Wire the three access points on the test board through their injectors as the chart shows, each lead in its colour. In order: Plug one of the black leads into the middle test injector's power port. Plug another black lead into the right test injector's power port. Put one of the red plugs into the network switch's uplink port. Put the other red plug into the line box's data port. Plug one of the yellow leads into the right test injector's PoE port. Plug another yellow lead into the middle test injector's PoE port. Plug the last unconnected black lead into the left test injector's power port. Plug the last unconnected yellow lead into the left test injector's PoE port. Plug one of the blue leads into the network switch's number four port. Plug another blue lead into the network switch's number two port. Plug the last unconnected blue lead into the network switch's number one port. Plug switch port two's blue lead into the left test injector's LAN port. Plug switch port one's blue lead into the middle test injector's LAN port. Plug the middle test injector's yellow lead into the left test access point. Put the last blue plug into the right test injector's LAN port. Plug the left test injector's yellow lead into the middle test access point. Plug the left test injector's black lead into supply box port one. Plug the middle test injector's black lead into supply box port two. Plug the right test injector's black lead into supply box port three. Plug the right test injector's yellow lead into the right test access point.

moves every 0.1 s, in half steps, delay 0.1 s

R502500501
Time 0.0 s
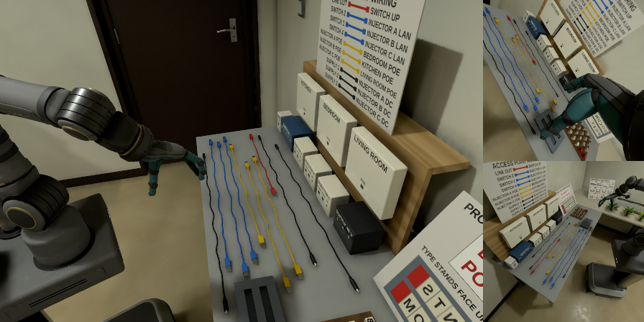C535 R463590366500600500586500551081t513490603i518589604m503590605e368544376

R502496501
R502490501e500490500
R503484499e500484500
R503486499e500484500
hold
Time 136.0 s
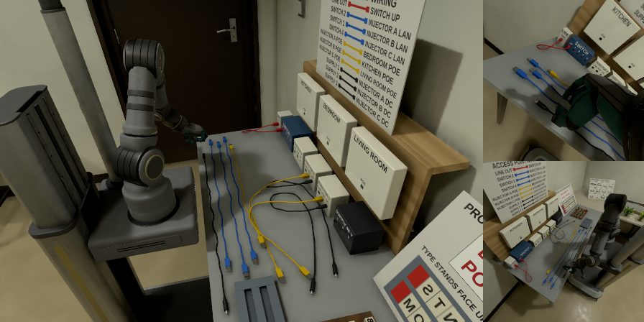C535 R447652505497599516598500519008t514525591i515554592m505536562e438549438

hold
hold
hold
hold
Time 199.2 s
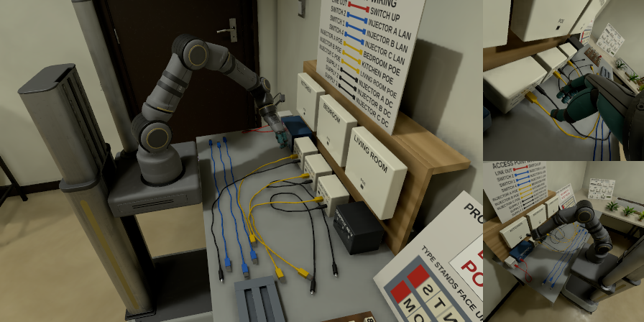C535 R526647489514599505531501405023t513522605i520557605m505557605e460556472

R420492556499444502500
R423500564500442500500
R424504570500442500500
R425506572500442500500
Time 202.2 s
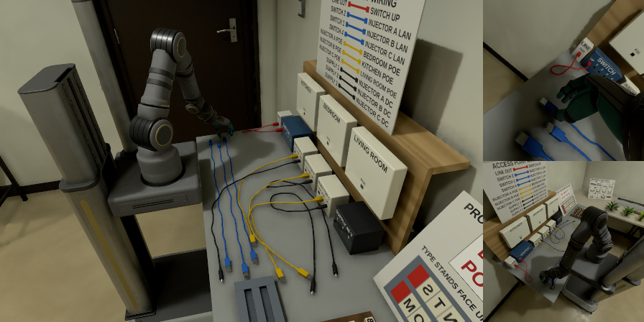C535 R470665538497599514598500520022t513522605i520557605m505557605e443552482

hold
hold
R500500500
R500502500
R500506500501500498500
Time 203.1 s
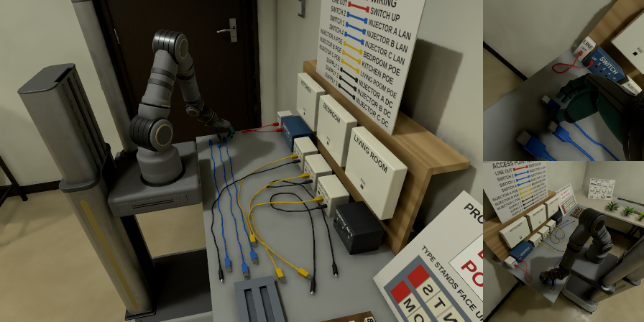C535 R470667539498599514598499521022t513522605i520557605m505557605e444554484

R501510498
R501510498
hold
hold
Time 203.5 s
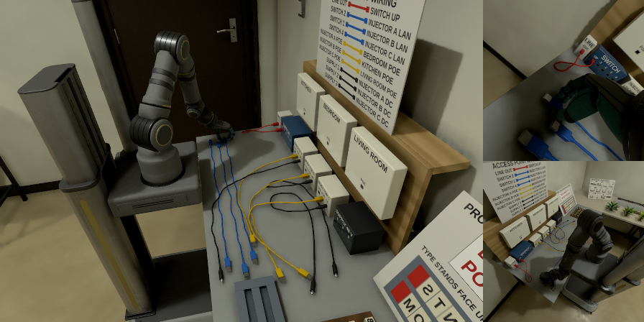C535 R470669538498599514598499521022t513522605i520557605m505557605e445555485

hold
Rt500504499i500498500m500498500
Rt500506499i500496500m500495500
Rt500505500
Rt500504500i500496500m500495500
Rt500503500i500496500m500495500
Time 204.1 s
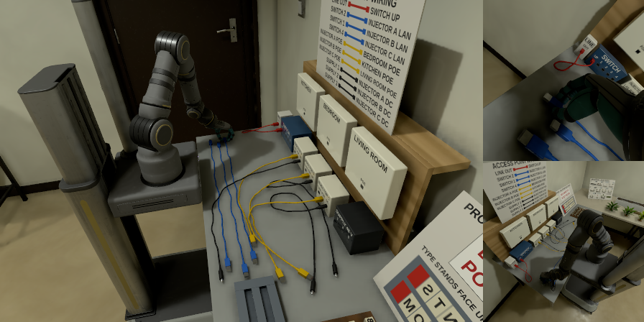C535 R470670538498599514598499521015t513526604i520553605m505553605e445555485

Rt500499500i499495500m500497500
Rt500503499i499499500m500499499
Rt501508497i499499499m500498498
Rt501510497
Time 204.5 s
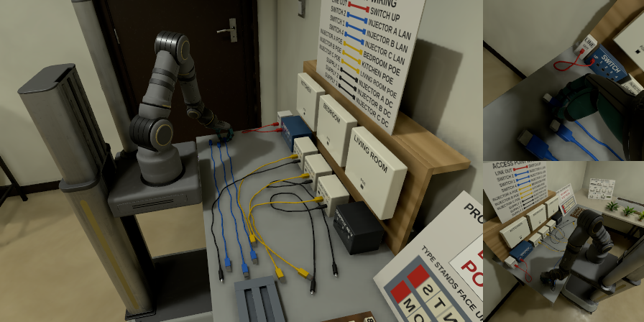C535 R470670538498599514598499521012t513526605i520551606m505551605e445555485

Ri500497499m500497499
hold
Rm500496499
Ri499496499
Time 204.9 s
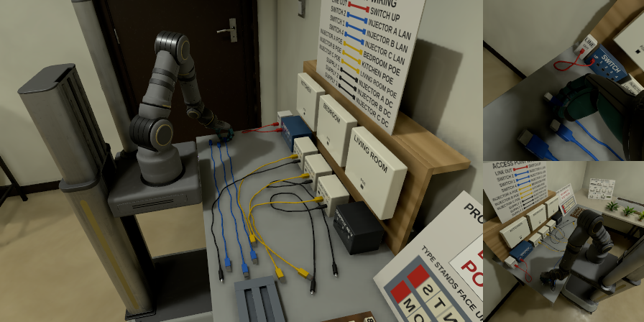C535 R470670538498599514598499521011t513529604i520552605m505552605e445555485

hold
Rt500509498i499495498m500495498
R501494498t501514495i499492497m500492496
R501486498500502500500t501516494
R501472498500506500500
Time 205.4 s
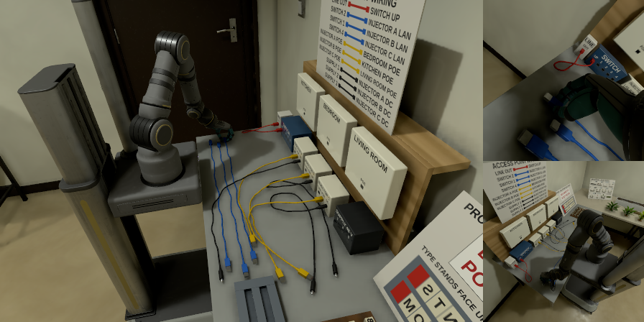C535 R470669538498599514598499521010t513528604i520551605m506551605e445555485

R505460496500510500500m499492497
R511448492500518500500
R521442487500528500500
R533440482500538500500
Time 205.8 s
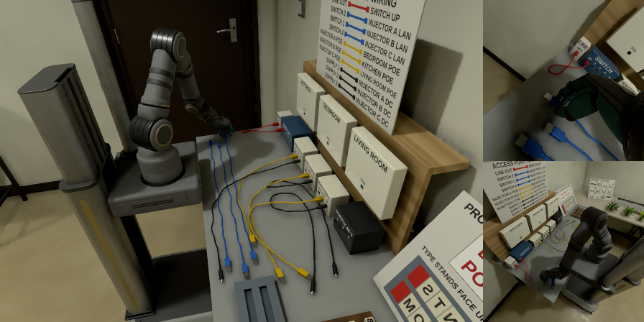C535 R470663538499599514599499515010t513529604i520551605m506551605e443552481

R546444475499546502500
R556456470499550502500
R564472465499552502500
R569484463500552500500
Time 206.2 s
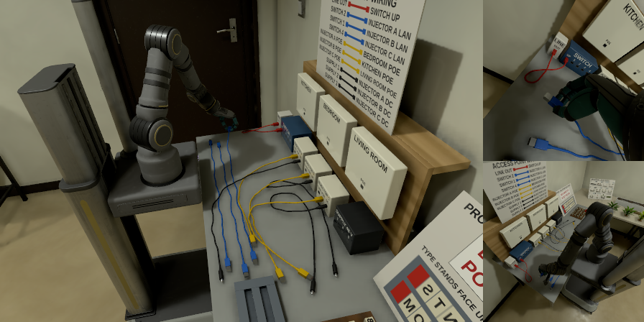C535 R478653534502599514599500488009t513529604i520551605m506551605e441548476

R573494461500552500500
R574498462498552499500
R575500460498552499500
R575500460498554499500
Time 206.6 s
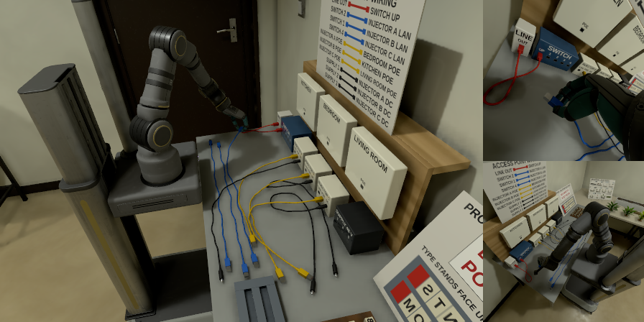C535 R490651527506599513590500457009t513529604i520551605m506551605e445550477

R575498460501554498500
R575500460501552498500e542524507
R575500460500552500500
R573504461500552500500
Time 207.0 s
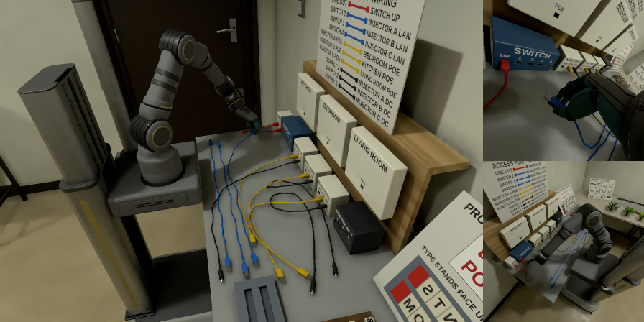C535 R504651520510599510571500429009t513529604i520551605m506551605e451554479

R569508463500552500500
R564516467500548500500
R559522473500544500500
R551530483499538497500
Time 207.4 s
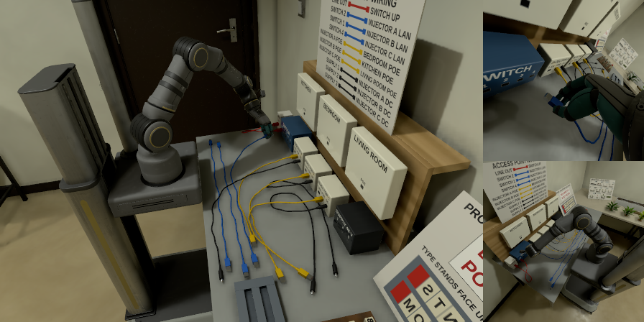C535 R517653513512599506544500410009t513529604i520551605m506551605e460560481

R542534491499530497500
R533534498501524498500
R527530501500518500500
R518522501500512500500
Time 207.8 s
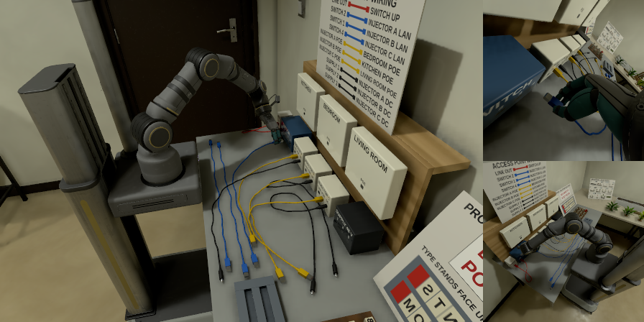C535 R525659511514599503524499403009t513529604i520551605m506551605e466570485

R511514501500508500500
R506506501
R503502499
hold
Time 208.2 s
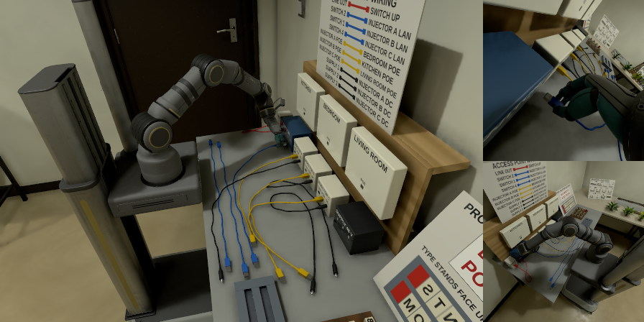C535 R527662511514599502518499402009t513529604i520551605m506551605e469575487

hold
R503498499t502513496i499494498
R506498501t502511497m499493497
R509500500500498500500t502509497i499495498m499494497
R512500500i499496499
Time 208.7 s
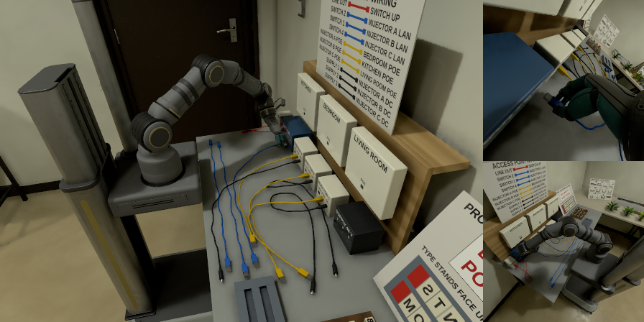C535 R528662511514599502518499402010t513529604i521551605m505551605e469575487

R512500500498498499500t501509497m500495498
R511498501m500496498
R509498500t500508498i499496499
R509498500
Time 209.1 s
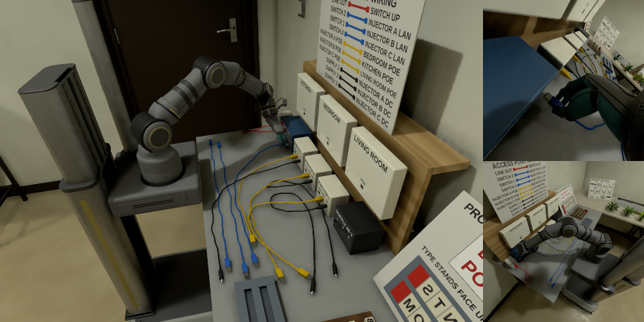C535 R530662512514599501519498402010t514528604i520551605m505550605e470576487

R510500499t500507498m500496499
R509500500t500508498
R507500499i500497499
R507498499
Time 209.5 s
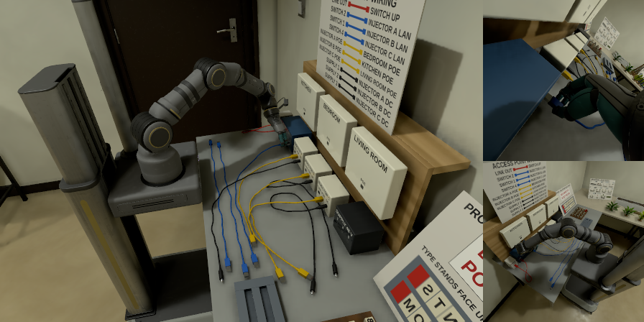C535 R531662512514599501519498402011t513528604i520551605m505551605e470578487

R507498499
R507498499
R507498499
R509500500
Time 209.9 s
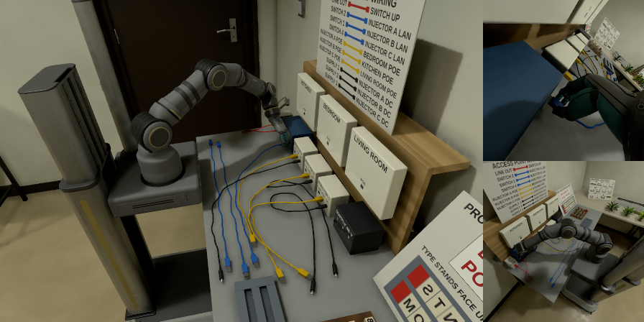C535 R532662512514599501519498402011t512528604i520551605m505551605e471579488

R509500500
R498500499
hold
hold
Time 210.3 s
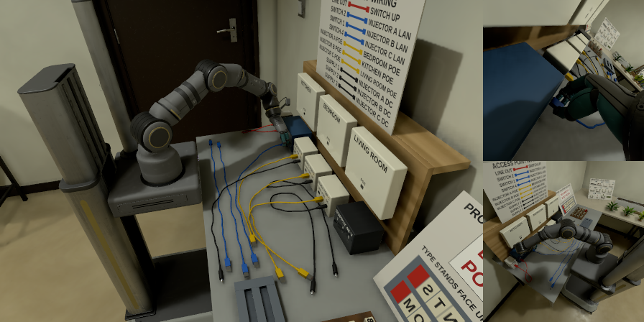C535 R533662512514599501519498402011t512528604i520551605m505551605e471579488

hold
R501498498
hold
Rt503517494i498492498m499491496
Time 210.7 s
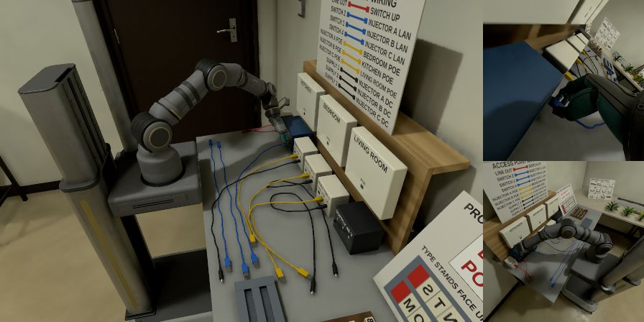C535 R533662512514599501519498402011t512528604i520551605m505551605e471579488

R500500500t505531485i497485494m499485492
Rt507539476i496480491m499480488
R499500502i496480490
Rt507539476i495479490m499479488
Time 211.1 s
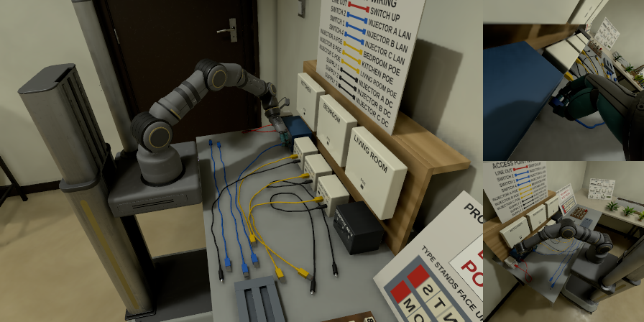C535 R533662512514599501519498402008t513530604i522550605m505550605e470579488

hold
R503500504t506539475
R507500504
R509500505
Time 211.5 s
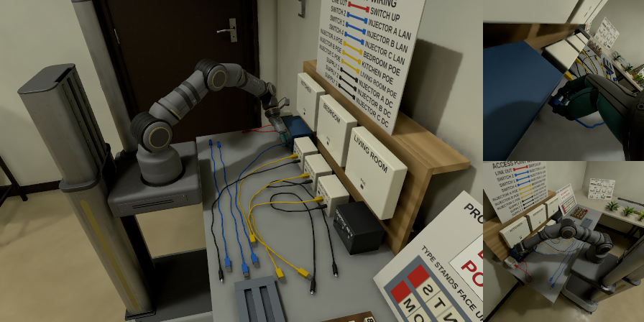C535 R532662512514599501519498402008t513530604i523550605m506550605e471579488

R510500506
R512500507
R512500507
R511500509
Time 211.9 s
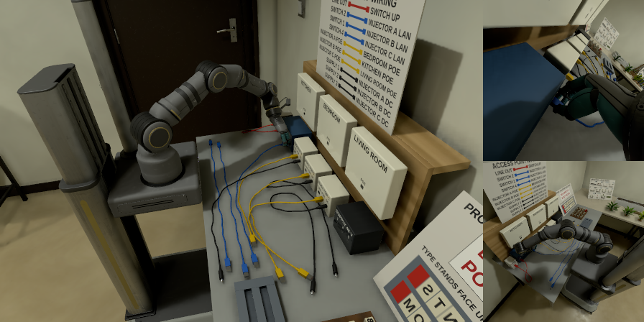C535 R534662513514599500518498402008t513530604i523551605m506550605e471580488

R513500510
R515500511
R516500512
R516500512
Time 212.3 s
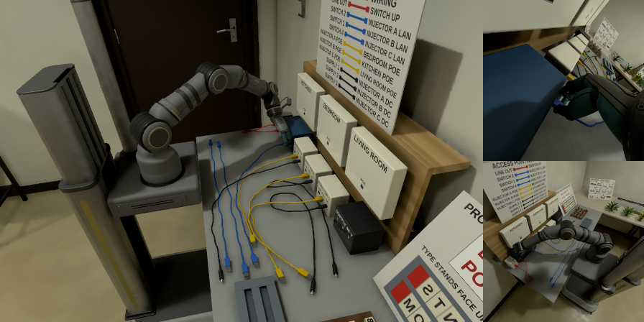C535 R534662513514599500518498402008t512530604i522551605m506551605e471582488

R516500512
R516500512
R518500513
R518500513
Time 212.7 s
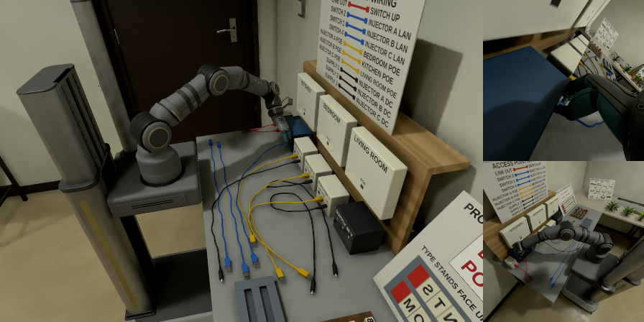C535 R535662513514599500518497402008t511531604i522551605m506551605e472583489

hold
hold
R513500510
R509500508
R504500505
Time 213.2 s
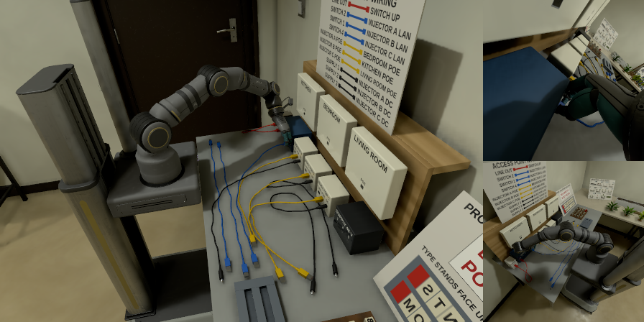C535 R536662513514599500518497402008t511531604i522551605m506551605e472584489

R501498503
R499498502
R498498499503498499500
R498498499
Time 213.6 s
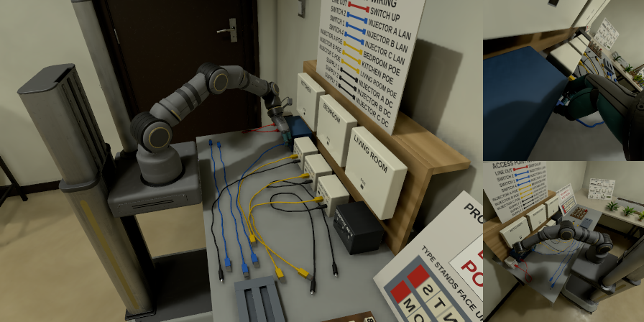C535 R535662513514599500518498402008t512530604i523551605m506551605e472582489

hold
hold
hold
R498498499
R497500498
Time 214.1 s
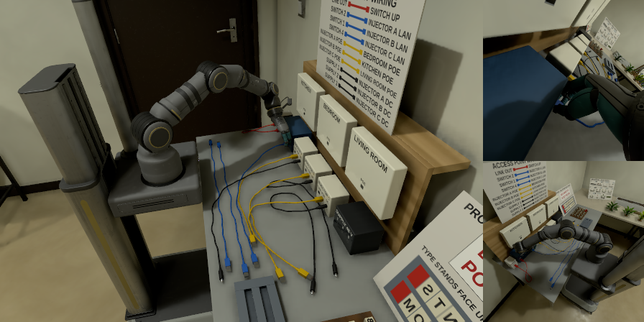C535 R535662513514599501519499402008t513530604i523551605m506551605e471581488

Rt505539474i493480490m498480488
hold
R497498498
hold
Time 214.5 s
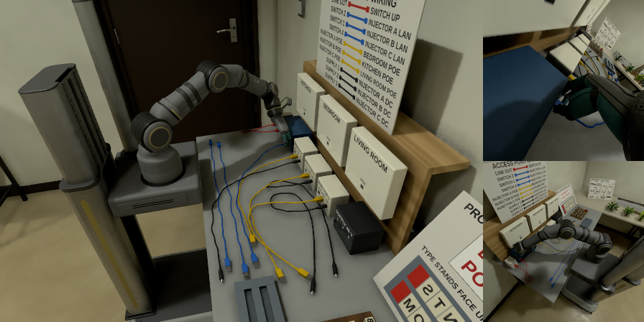C535 R535662513515599502519499402008t513530604i523551605m504551605e471580488

hold
R499498497500500500500
hold
hold
hold
R499498497
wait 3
Rt505538476
Rt502520492i496491497m500490496
Rt501500500i500501500m500499500
Rt500499500m500501500
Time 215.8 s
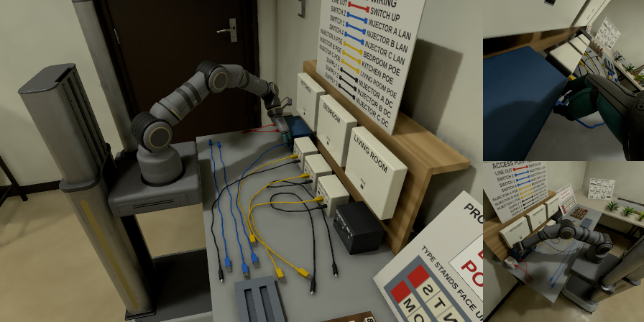C535 R535662513515599501519499402008t512530604i523550605m504551605e471580488

Rt500499500i501502500m500502500
Rt500499499m500502499
Rt500498499i501503499m500503499
Rt500495500i499504500m500504500
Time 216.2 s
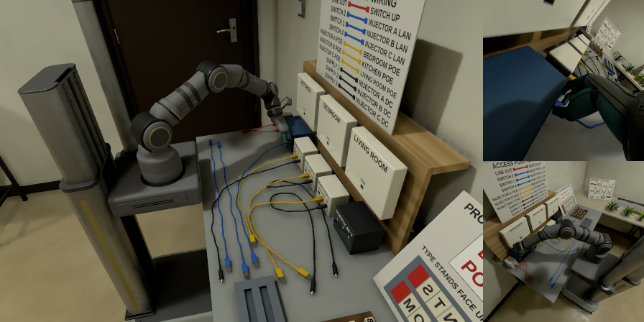C535 R535662513515599501519499402014t512527604i523553605m504553606e471580488

Ri498503500m501502500
Rt500498500i497501500
Ri498499500
Rt501500500
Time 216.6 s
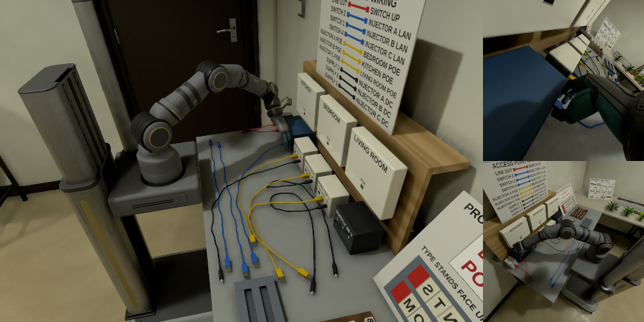C535 R535662513515599501519499402021t512523604i522556605m505556605e471580488

hold
Ri499500500
hold
R498496499
R494492499
R488482498
R481468496500498500500
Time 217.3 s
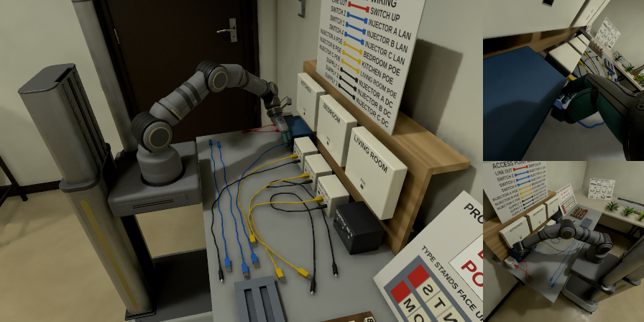C535 R535662513515599501519499402020t513523604i520555605m505556605e471580488

R470450492500490500500
R456436489500482500500
R438432488499472502500
R423436491499464502500
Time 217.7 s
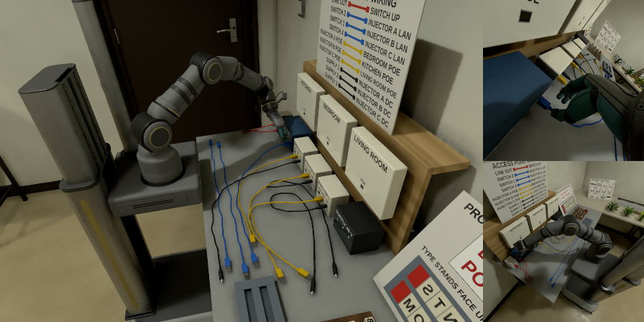C535 R530654512515599502524499403020t513523604i520555605m505556605e467570485

R409452495499454502500
R401470497499448502500
R399490505499442502500
R401500513501442503500
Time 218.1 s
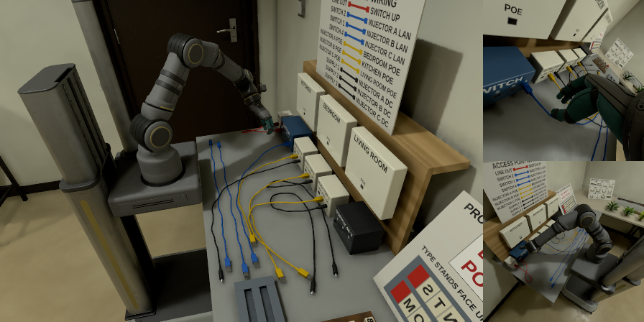C535 R514645511514599506549499413020t513523604i520555605m505556605e454555478

R406506520501440503500
R410508525499440502500
R414508530499440502500
R418508536499440502500
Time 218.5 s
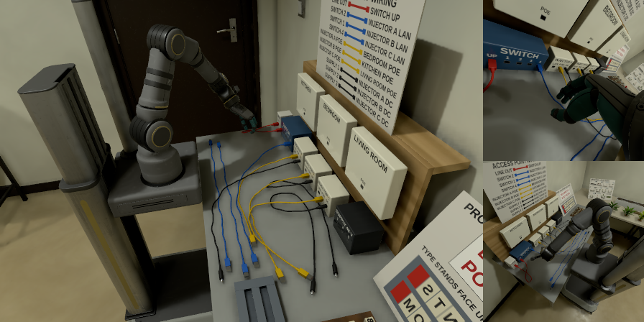C535 R496646515510599511578499437020t513523604i520555605m505556605e443547472

R418508539501440503500
R419510537501440503500
R420516533501440503500
R423524528502442501500
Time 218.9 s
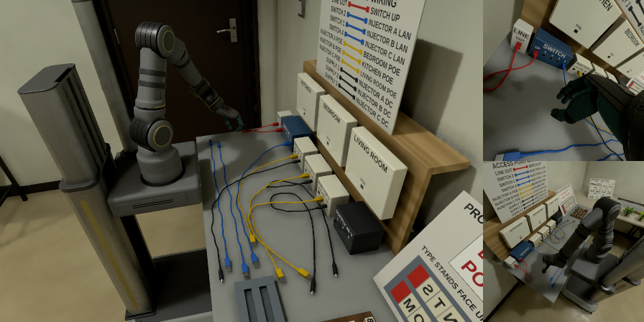C535 R481647522505599513596499471020t513523604i520555605m505556605e437545469

R431532521500446500500
R439538518502450501500
R454534513501462503500
R471526507501474503500
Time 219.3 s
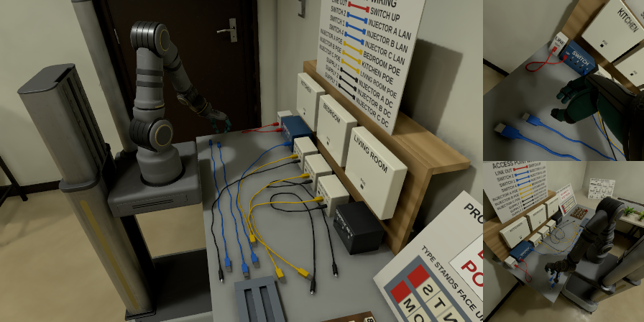C535 R467653527500599514600499506020t513523604i520555605m505556605e435544469

R485514503499486502500
hold
hold
hold
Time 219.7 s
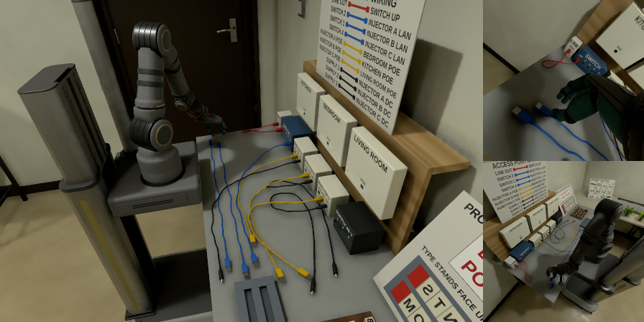C535 R463656528497599513598500518020t513523604i520555605m505556605e435545471

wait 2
R503504499t500499500i500502500m500501500
R503514499
R503530499
R505542498
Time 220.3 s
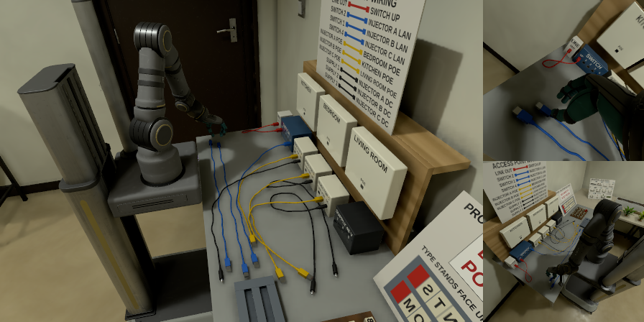C535 R463658528497599513598500518022t513522604i520557605m505557605e436545472

R505546498503500499500
R505544498
R504538497
R501530498500500500500
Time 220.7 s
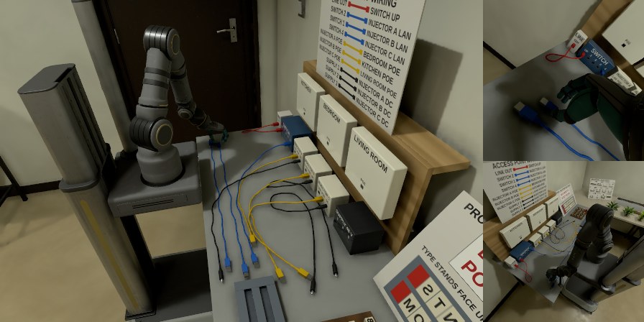C535 R464666528498599514598500518023t513522604i520557605m505557605e439549478

R501520498
R501512498
hold
hold
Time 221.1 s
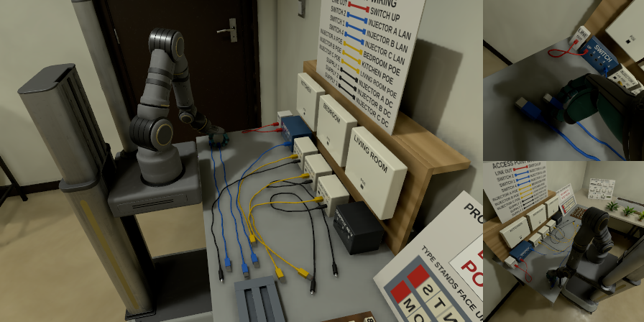C535 R464670528498599514598500518023t513522604i520557605m505557605e441552482

hold
Rt500502500i500498500m500498500
Rt500504500i500496500m500495500
Rt500504500
Rt500504500i500496500m500495500
Rt500503500i500496500m500495500
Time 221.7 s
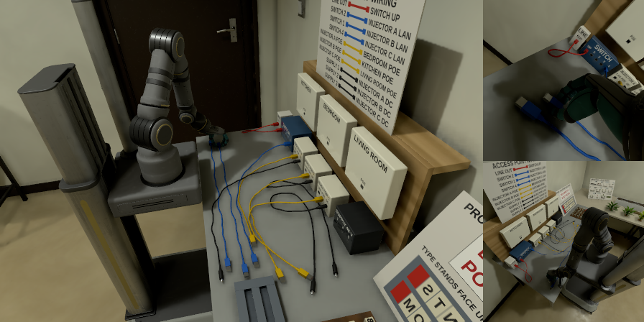C535 R464670528498599514598500518016t513525604i520554605m505553605e442552483

Rt500503500i500496500m500495500
Rt500499500i500495500m500501500
Rt500501500i500499500m500499500
Rt500506498i500499499m500497498
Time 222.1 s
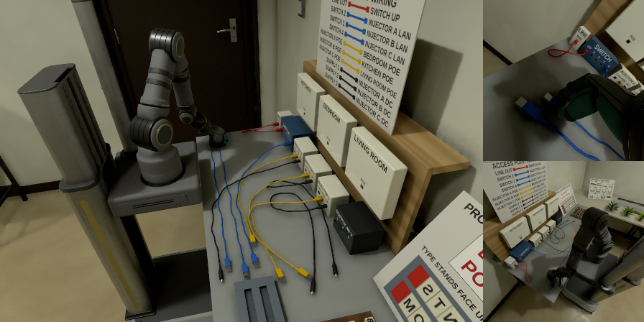C535 R464670528498599514598500518012t513526605i520551605m505550606e442552482

Rt501510497i499498499m500495498
hold
Ri499497499
hold
